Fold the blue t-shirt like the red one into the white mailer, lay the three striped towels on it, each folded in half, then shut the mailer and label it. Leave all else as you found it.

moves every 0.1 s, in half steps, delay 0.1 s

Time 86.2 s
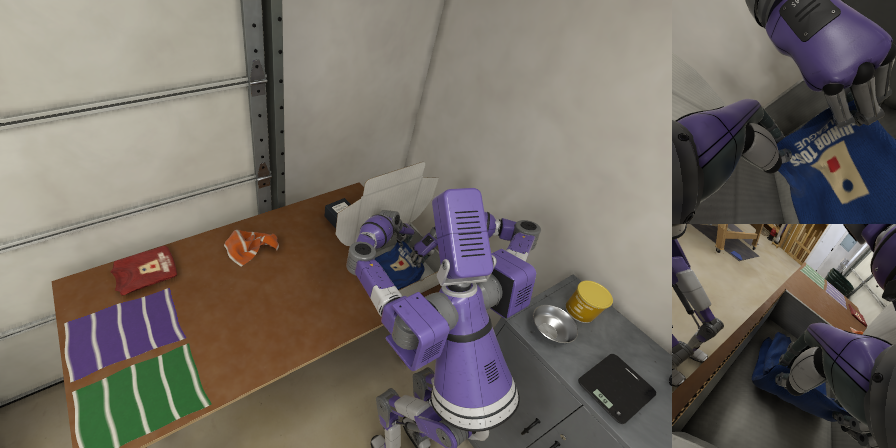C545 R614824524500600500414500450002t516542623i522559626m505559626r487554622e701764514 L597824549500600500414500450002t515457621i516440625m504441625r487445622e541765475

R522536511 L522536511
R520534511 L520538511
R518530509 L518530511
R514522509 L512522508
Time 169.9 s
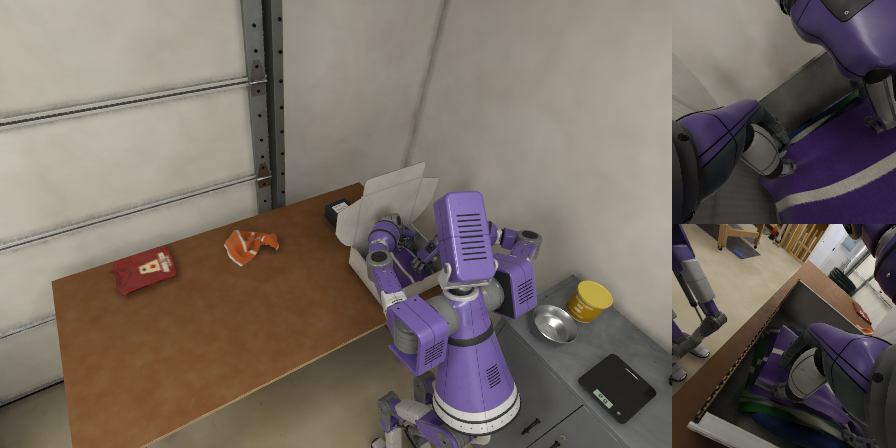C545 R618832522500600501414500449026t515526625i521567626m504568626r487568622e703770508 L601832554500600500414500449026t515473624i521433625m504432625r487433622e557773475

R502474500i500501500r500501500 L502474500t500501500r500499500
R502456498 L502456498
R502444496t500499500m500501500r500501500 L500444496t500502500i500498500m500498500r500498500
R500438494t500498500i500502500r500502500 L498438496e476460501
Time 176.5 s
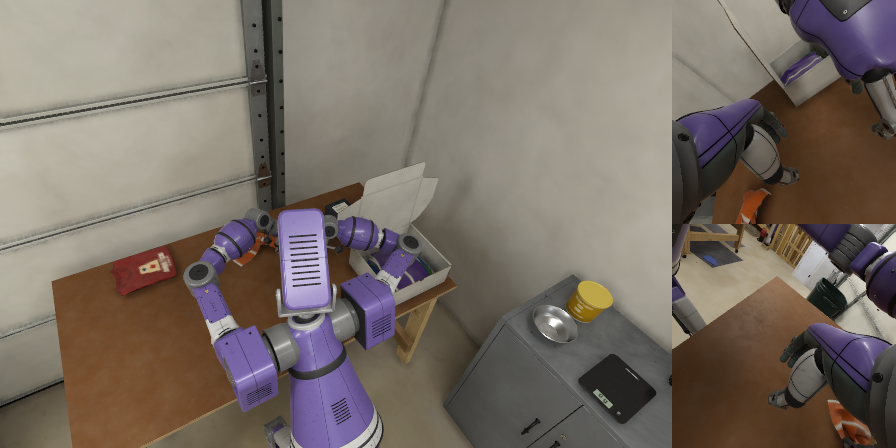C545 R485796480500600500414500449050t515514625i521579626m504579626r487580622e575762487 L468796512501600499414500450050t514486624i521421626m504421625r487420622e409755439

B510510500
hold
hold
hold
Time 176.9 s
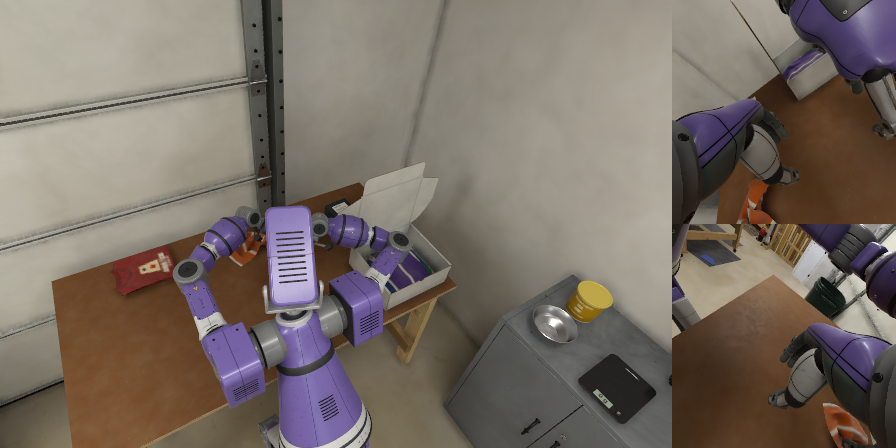C545 R481796481500600501414500449050t515514625i521579626m504579626r487580622e572762488 L463796513501600500414500450050t514486624i521421626m504421625r487420622e405755440

L502500500
hold
hold
hold
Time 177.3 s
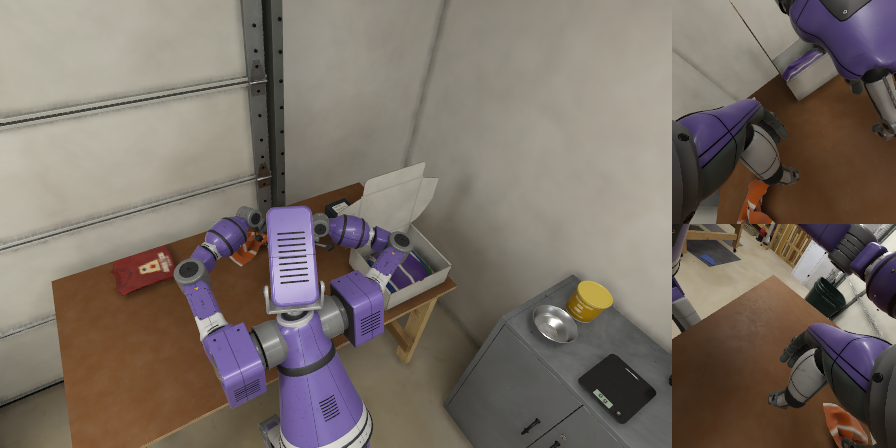C545 R481796481500600501414500449050t515514625i521579626m504579626r487580622e572762488 L464796513501600500414500450050t514486624i521421626m504421625r487420622e405755440

R500502506500508500500 L492502500500494500500
R497502514500516500500 L480502497500488500500
R497504524500526500500 L466504497500480500500
R497506530500532500500 L458506496500474500500
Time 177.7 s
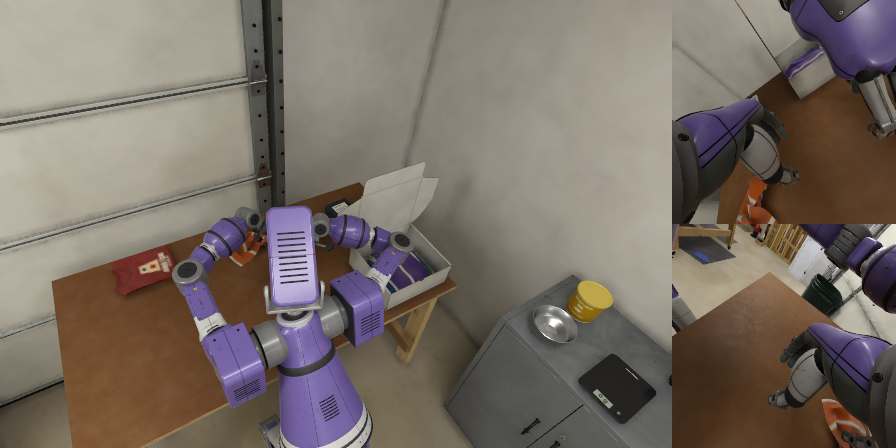C545 R481796483500600500410500456050t515514625i521579626m504579626r487580622e573762488 L461796513501600500417500445050t514486624i521421626m504421625r487420622e402754438

R497506534500536500500 L454506496500472500500
R497506534500536500500 L454506496500472500500
R497506534500536500500 L452506496500470500500
R497508534500536500500 L454508496500470500500
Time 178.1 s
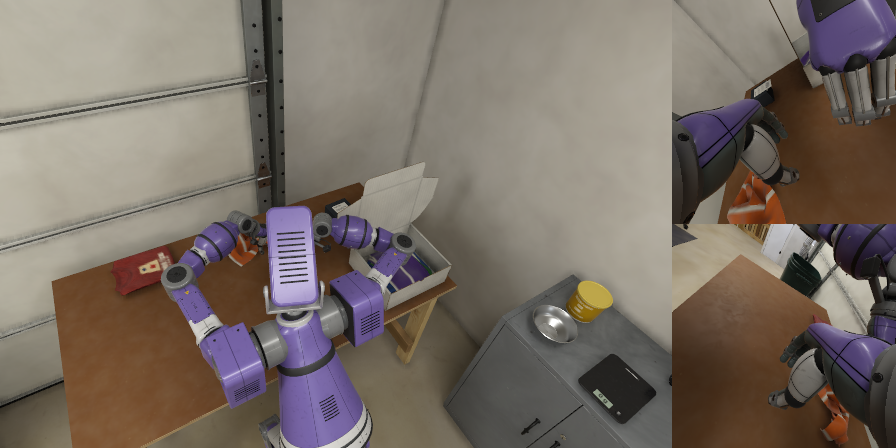C545 R480798490500600500402500480050t515514625i521579626m504579626r487580622e575762486 L452798512501600500429500429050t514486624i521421626m504421625r487420622e395754432

R497506534500538500500 L454506496500472500500e475486477
R497506532500536500500 L454506496500472500500
R497506534502536502500 L452506496500470502500
R495506534502536500500 L454506496500472502500
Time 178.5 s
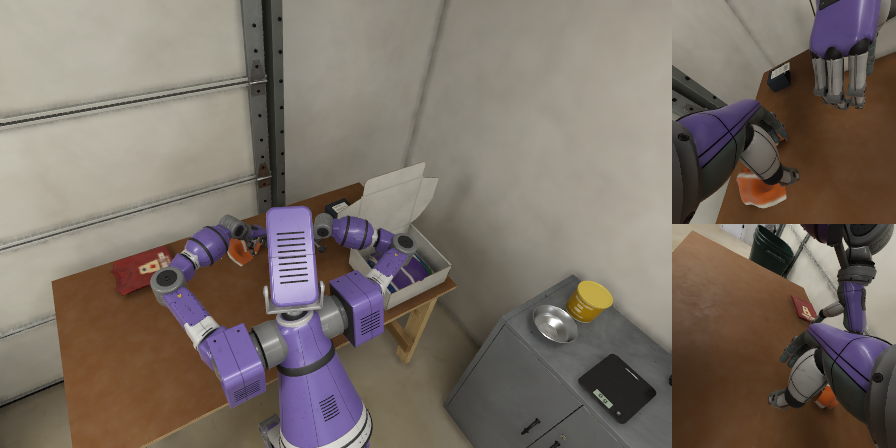C545 R479799497500600500400500506050t515514625i521579626m504579626r487580622e576762486 L442799511501600500446500416050t514486624i521421626m504421625r487420622e390752427

R497506534500538500500 L454506496500472500500
R495508534500536500500 L454508496500472500500
R494510538500536500500e492498506 L456510498500470500500
R490514544502536500500 L460512500500470502500
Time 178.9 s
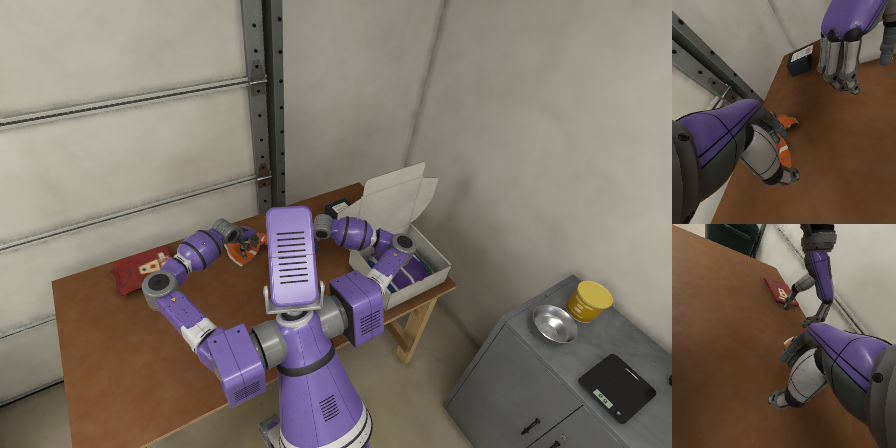C545 R478800504500600500405500532050t515514625i521579626m504579626r487580622e574763487 L433800510500600500464500407050t514486624i521421626m504421625r487420622e386751423

R486516553504536502500 L464514505504470500500
R484522557504534504500 L470520509506472500500
R479526563504536504500 L472522511506472500500
R477528567506536504500 L473522513506472500500e498504498
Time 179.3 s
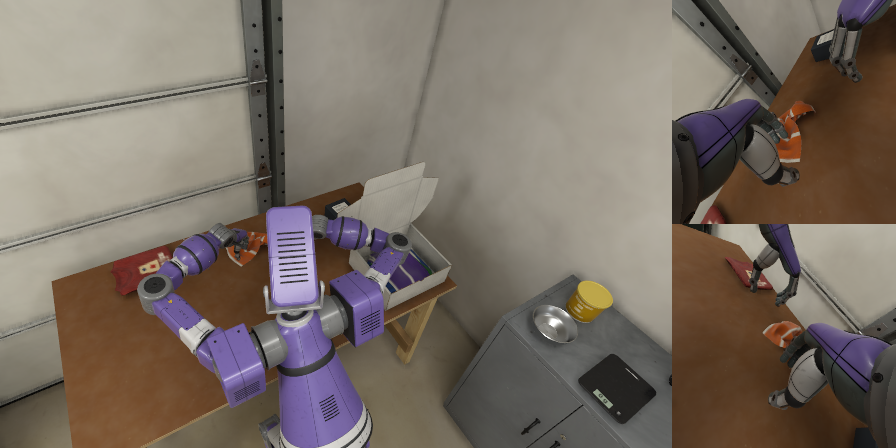C545 R475804515498600501417498555050t515514625i521579626m504579626r487580622e569765489 L426804512500600503485503401050t514486624i521421626m504421625r487420622e385752421

R477528571506536504500 L471524513506470500500e502506504
R477530571506536504500 L473524515506470500500e502508502
R477530569506536504500 L473524515506468500500
R477528567506534504500 L475522513506470500500
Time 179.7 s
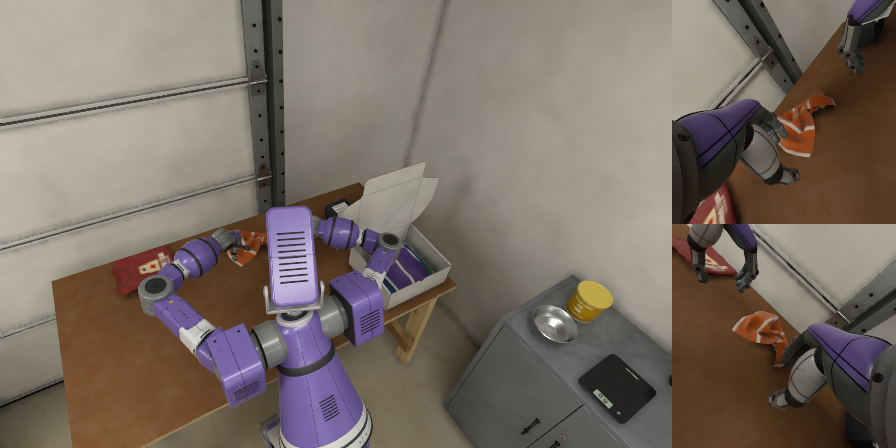C545 R471810530496600505434494575050t515514625i521579626m504579626r487580622e561769493 L420809515499600507507507400050t514486624i521421626m504421625r487420622e385754421

R482522555504528504500 L480518511506476500500
R486516539504522504500e472508509 L486514507504484500500
R493508520 L494506504502492500500
R498502508 L498502500
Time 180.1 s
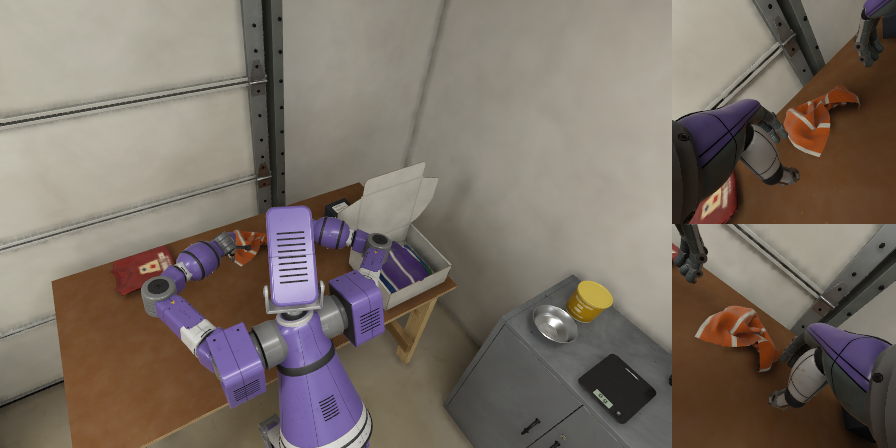C545 R467814541495600508450490586050t515514625i521579626m504579626r487580622e555772495 L416812517498600510522510403050t514486624i521421626m504421625r487420622e386756422

L500500500
hold
hold
R498500500 L498500500500498502500 B500501498
R494500502500498500500 L496500498 B499503495
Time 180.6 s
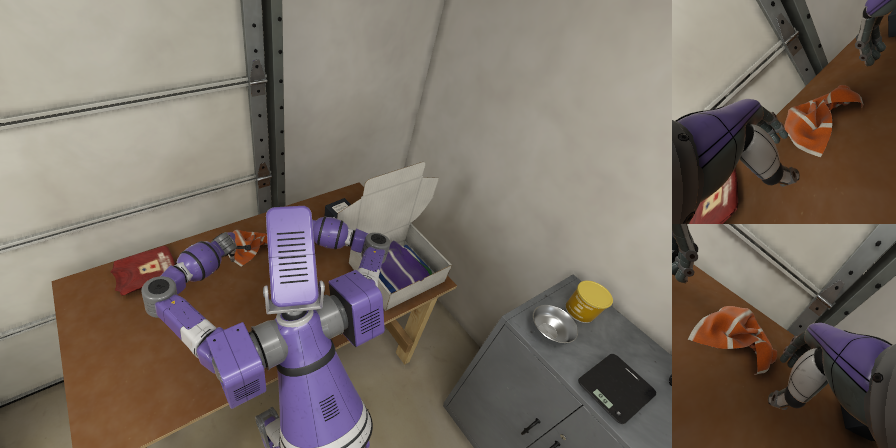C545 R467815541495599509450490586050t515514625i521579626m504579626r487580622e555772495 L416812517498599510523510403050t514486624i521421626m504421625r487420622e386756422

R488500504500496500500 L492500496500496500500 B499506491
R484500503500496500500 L488500494 B499508488
R480500503500494500500 L486500493500494500500 B500510485
R478500505500492500500 L486500493500492500500 B499512482
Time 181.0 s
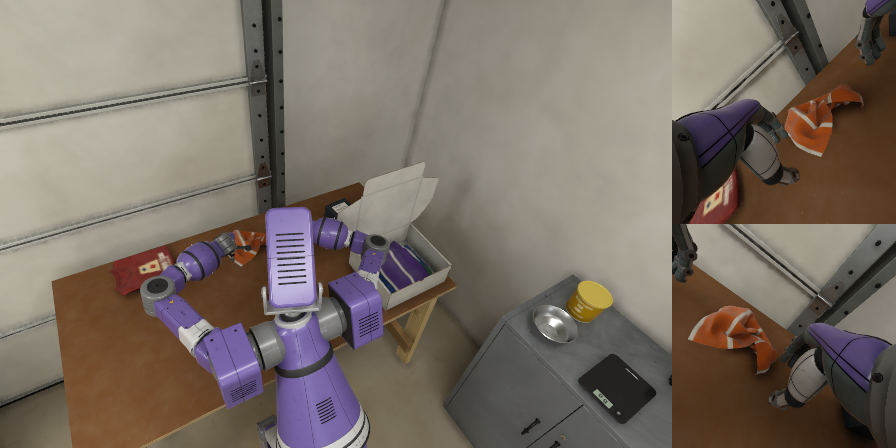C545 R467815541495600508450490586050t515514625i521579626m504579626r487580622e553772492 L416812517497599510522510403050t514486624i521421626m504421625r487420622e384756423

R478500507500492500500 L484500491500492500500 B499513480
R476498507500492500500 L480500489500492500500 B499514478
R474498505500492500500 L480500489500490500500 B499514477
R472500507500490500500 L482500493500490500500 B499515477
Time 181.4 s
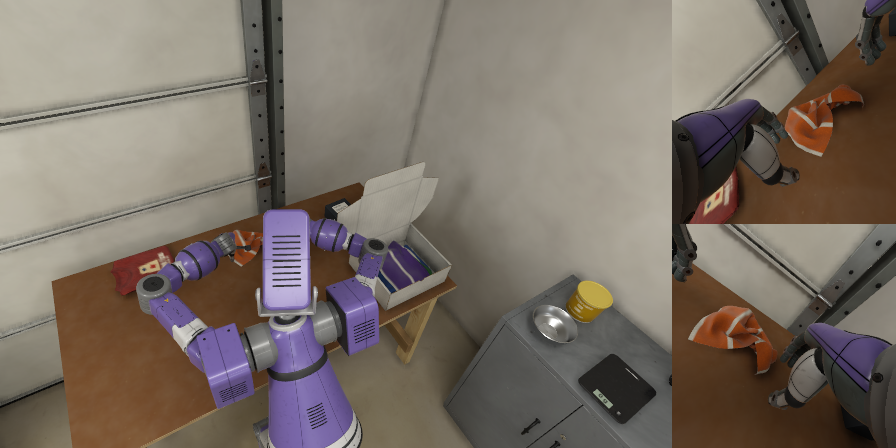C545 R467814541495600508450490586050t515514625i521579626m504579626r487580622e551772486 L416812517498599510523510403050t514486624i521421626m504421625r487420622e381756425

R476502507500490500500 L482500491500492500500 B499515477
R476500507500492500500 L482500491500492500500 B499514478
R476500505502492500500 L482502491498492500500e494492494 B499513480
R480500505502494500500 L486500493498492500500 B499511482
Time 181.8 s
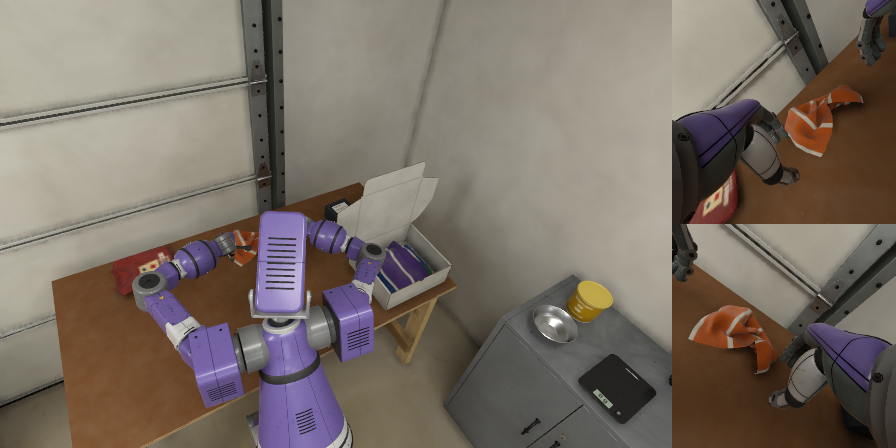C545 R467814541495600509450490586050t515514625i521579626m504579626r487580622e549772481 L416812517498600510522510403050t514486624i521421626m504421625r487420622e377756428

R484502505500494500500 L488498496500494500500 B499510485
R486500505 L490500496500496500500 B499508487
R490500504500496500500 L492500496500496500500 B499506491
R496498502 B500503495
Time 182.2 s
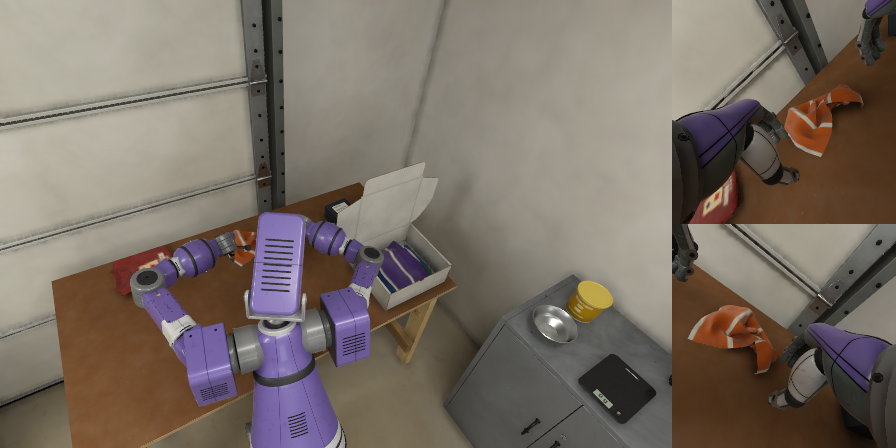C545 R467815541495600509450490586050t515514625i521579626m504579626r487580622e547773478 L416812517498600509522510403050t514486624i521421626m504421625r487420622e375756430

R500500500
R500500500
hold
hold
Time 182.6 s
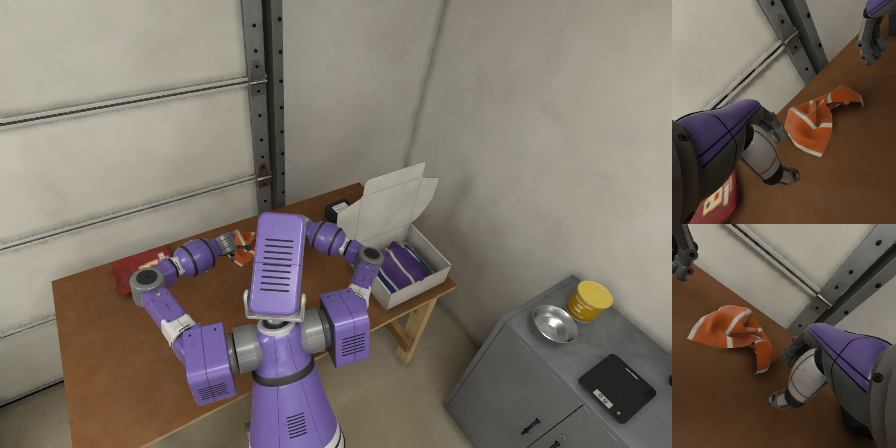C545 R467815541495600509450490586050t515514625i521579626m504579626r487580622e547773478 L416812517498600509523510403050t514486624i521421626m504421625r487420622e375756430

R496506504500494500500t500501500r500499500 L502508508498498500500t501499500i500501500m500501500r500501500
R492512512498488498500t500502500i500498500m500499500r500498500 L503518516498494500500t501498500i500502500m500502500r500502500
R487520519496480496500 L505528526496490498500t501494500i500503500m500501500
R481524523496474496500t500502500i500498500m500497500r500498500 L505536534494488498500t500497500m500502500r500503500
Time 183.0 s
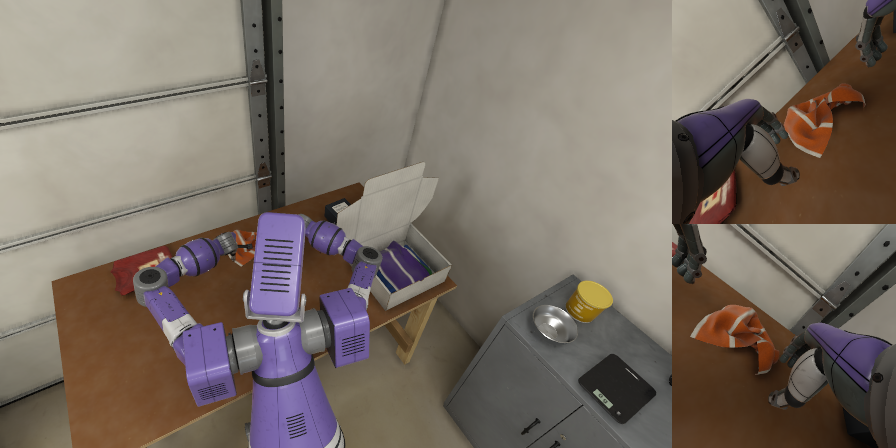C545 R465817543496600507443492582047t515516625i521578626m504579626r487578622e544773479 L416815520498600508526508404047t515484624i521423626m504422625r487422622e378757433

R481528525496472496500t500505499i500498499m500498499 L506540538494488498500t500496500i500503500
R481528525496472496500t500502500i500498500m500497500r500498500 L508540538494488498500t500490498i500507499m500504499r500503500
R479526525494470496500t500505499i500497499m500498499 L506538538496488498500t500499500i500501500m501500500
R479528525494470496500t500501500i500498500m500498500r500498500 L506538538496486500500t500494499i500504499m500502500r500502500
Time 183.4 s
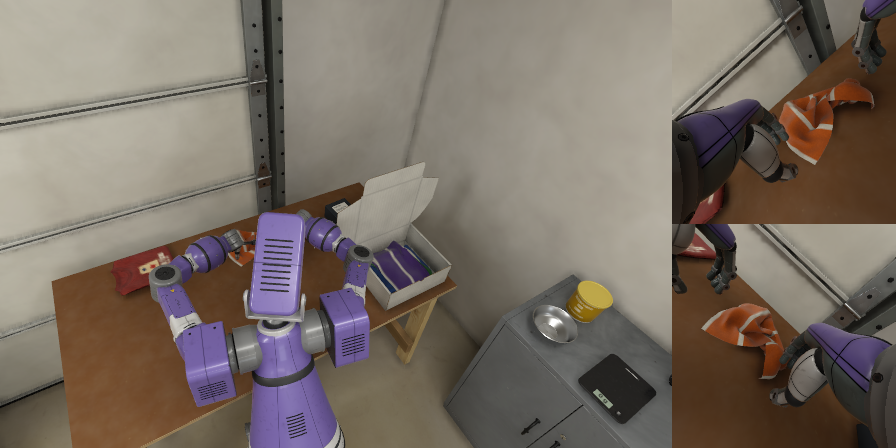C545 R461823548498600503427497568041t515519624i521575625m504575625r487577622e535774480 L418823528499600503535503406035t515476623i521428625m504425625r487425622e387762439

R481532523496474496500t500504500i500498500 L505540534496488500500t500503501i500499500
R485538517498478496500t500499500i500500501 L505542530496490498500t500499500i500502500m500501500
R490544512498486498500 L503544522t500503501i500499501m500502501e537520518
R494548506 L501544514500498500500m500501500
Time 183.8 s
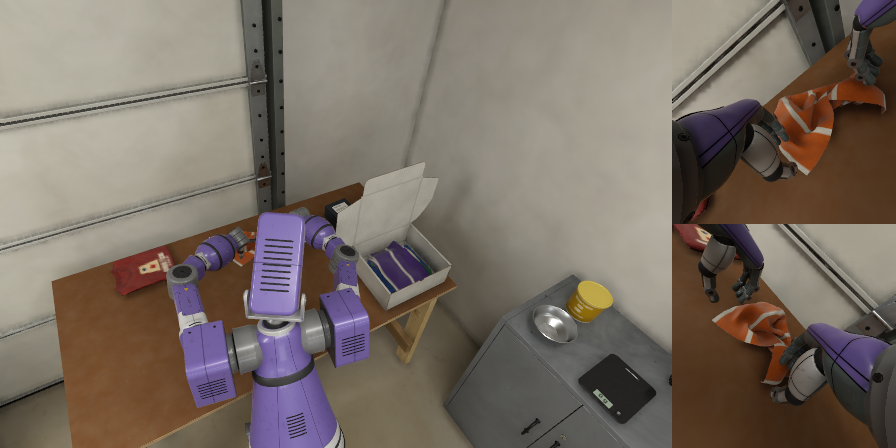C545 R458830552500600500417500556039t515520624i521574626m504574625r487575622e523776481 L419832534501600500541499409036t515477624i521428625m504425625r487426622e397767444

R496554504 L502544508
R496552504502500500500 L500544506t500501500
R498542502 L500536504
R498532500 L500526504
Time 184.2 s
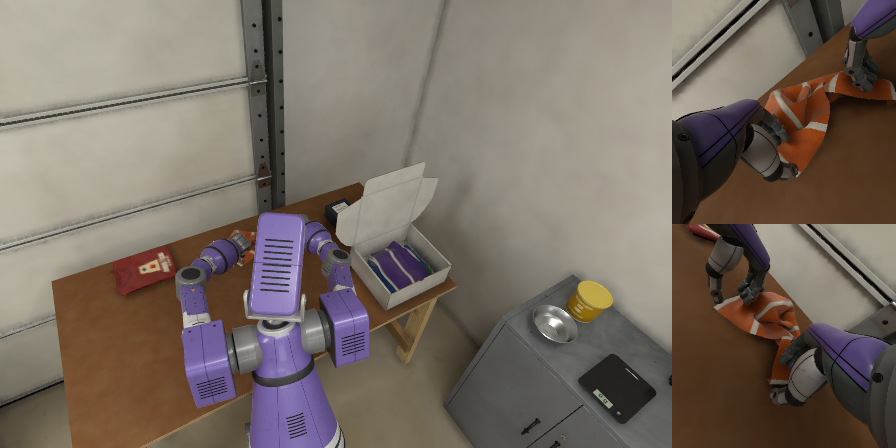C545 R457840552500600500417500556040t515519624i521574626m504574625r487575622e518780480 L419841535500600500541500409038t515479624i521427626m504426625r487426622e401772445

R500518500 L502514502
hold
L500500500
hold
hold
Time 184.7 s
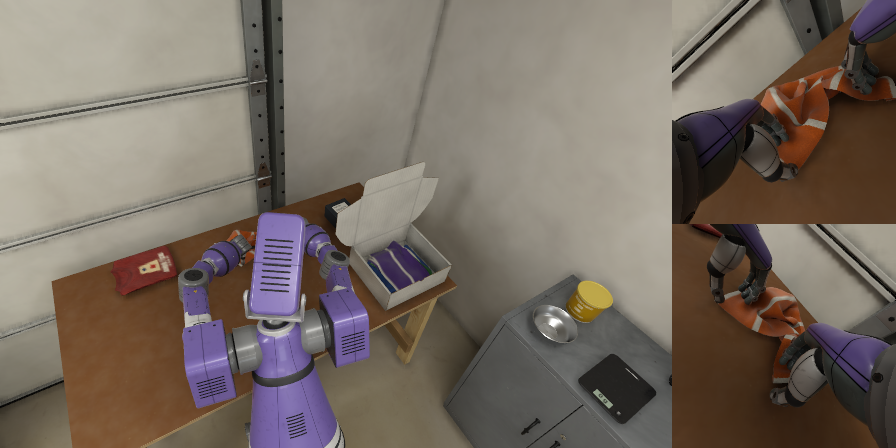C545 R457843552500600500417500556040t515519624i521574626m504574625r487575622e517781479 L419843535500600500541500409038t515480624i521427626m504426625r487426622e402773445

R500504500 L500502500
L500506500
R500504500 L500508500
R500504500 L500508500
R500506500 L500506500
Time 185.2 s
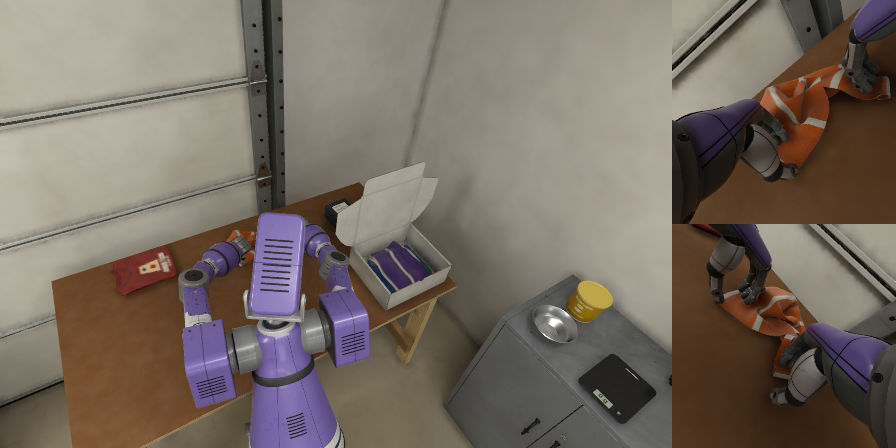C545 R457843552500600500417500556040t515519624i521574626m504574625r487575622e517782479 L419844535500600500541500409038t515480624i521427626m504426625r487426622e402774445

Rm500501500 L500508500
R500504500
R500506500
Li500499499
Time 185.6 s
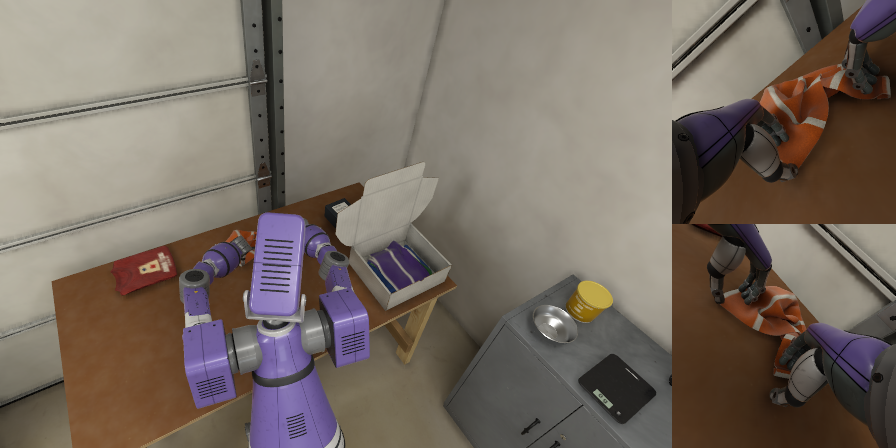C545 R457844552500600500417500556040t515519624i521574626m504574625r487575622e517782479 L419844536500600501541500409038t515480624i521427626m504426625r487426622e402774445

R500506500i500500499m500501501 L500510500
hold
hold
hold
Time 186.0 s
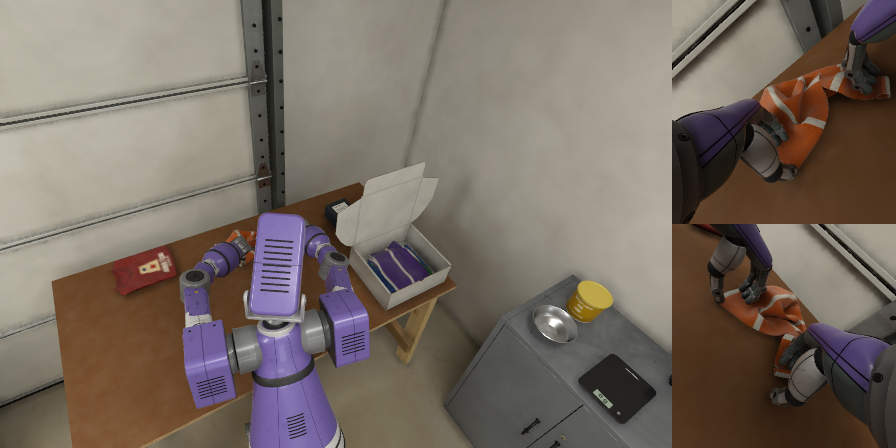C545 R457844552500600501417499556040t515519624i521574625m504574625r487575622e517782479 L419844536500600500541500409038t515480624i521427625m504426625r487426622e403774445

Lt501498500i500499501r500503500
Lt501494499i500501500m500501500r500505500
R500506502 Lt501490499i500504500m500502500
L498508498
R500508500 Lt500496500i500503500m500502500r500502500
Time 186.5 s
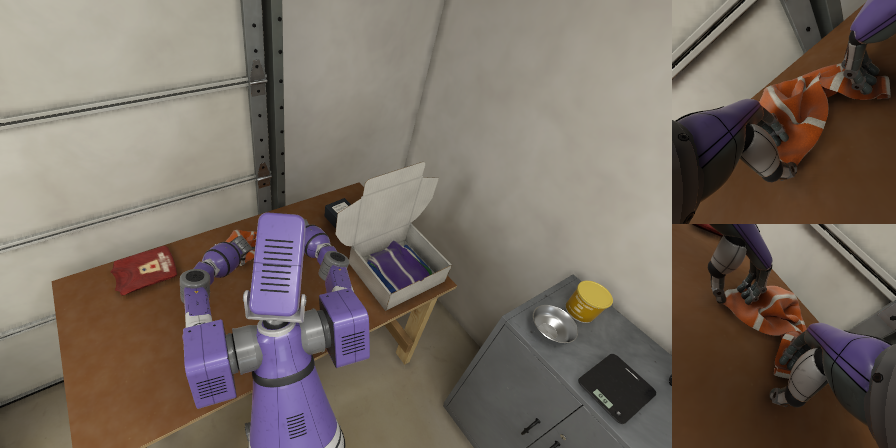C545 R457844552500600501417499556039t515519624i521574625m504573625r487575622e516782479 L419844536500600500541500409031t515474624i521428625m504427625r487430622e403774445

Lm500502500r500503500
Ri500501501m500503502 L500508500t500501500m500502500
L500510500t500502500r500503500
hold
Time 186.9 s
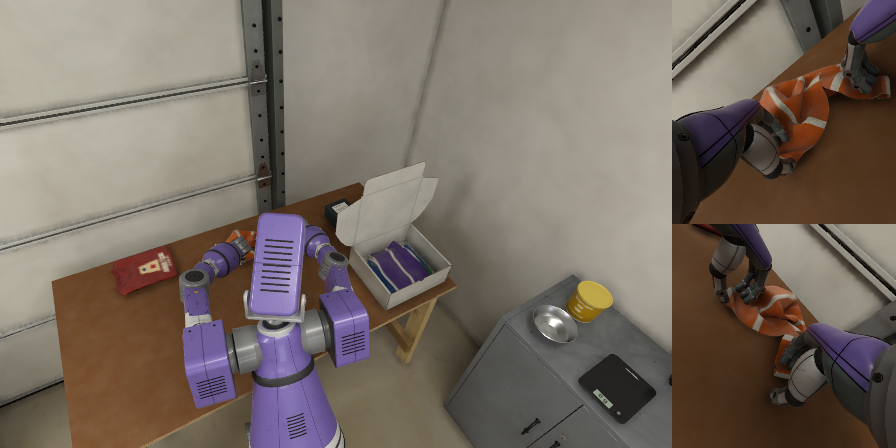C545 R457844552499600501417499556039t515519624i521574625m504573625r487575622e516782479 L419844536500600501541501409027t515472623i521430625m504430625r487433622e403774445

Lt500502501
Rm500504501 Lt500502501i500500501
Lt500503501
hold
Rm500504502 Lt500502500r500501500
Rt500503500i500497500m500498501r500496500 Lm500501500
Rt500506499i500496499m500499500r500493500 L500510498r500499500
Rt500500501i500499500r500496500 Lt500503501m500500501r500495500
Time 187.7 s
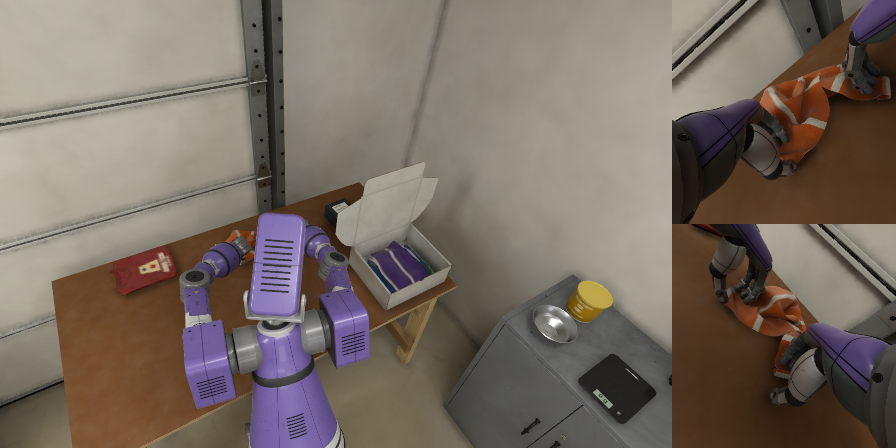C545 R457844552499600501417499556036t515522624i521572625m504572625r487572622e516782479 L419844536500600501541501409028t515474624i521430625m504431625r487435622e402774445

Rt500501500i500498500m500499500r500498500 Lm500499501r500494500
Rt501511498i500492499m500496500r500497500
R502508500t500502500i500499500m500498501r500501500 Lt500504500m500499500
Rt501508499i500496499m500499500r500497500 Lt500501500i501501500m500501500r500504500
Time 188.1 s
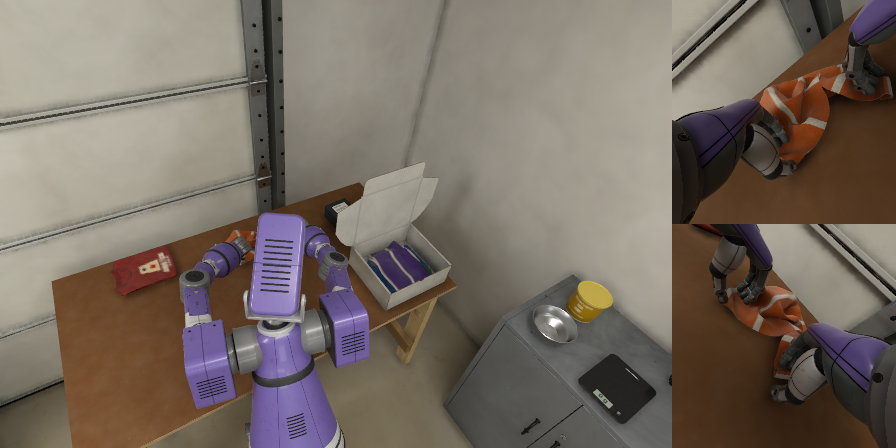C545 R457844552499600501417499556025t516528623i521568625m504569624r487568622e516782479 L419844536500600501541501409029t515474624i521430625m504430625r487429622e402774445

Rt499496501i500501500m500501501r500499500 L500508498t501490498i500506499m500503499r500507500
Rt500499500r500497500 Lt502479495i500511497m500506498
Rt501512497i500493499m500497500r500497500 L500510498t503470490i499517495m500508497
Rt502526491i500486496m500493498r500497500 Lt502479492m500507498r500502499
